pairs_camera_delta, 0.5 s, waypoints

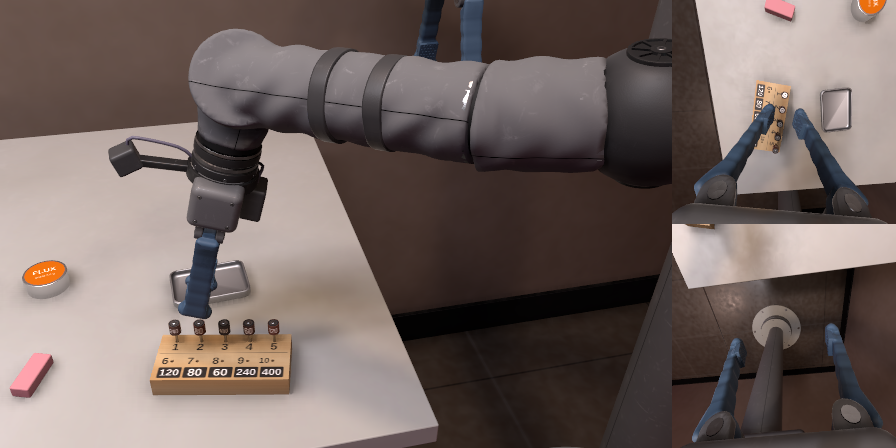R 135 -178 820, 0 83 56, -27 -54 80, 124. L -150 74 727, -26 80 54, -2 -56 83, 30. Camera 566, 0 -83 -56

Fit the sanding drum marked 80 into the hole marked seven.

R: position x=+0 y=+0 z=+0 rotation rx=-0.1 ry=+0.0 rz=+0.0 | L: position x=-5 y=+41 z=+25 rotation rx=+0.0 ry=-0.1 rz=+1.1
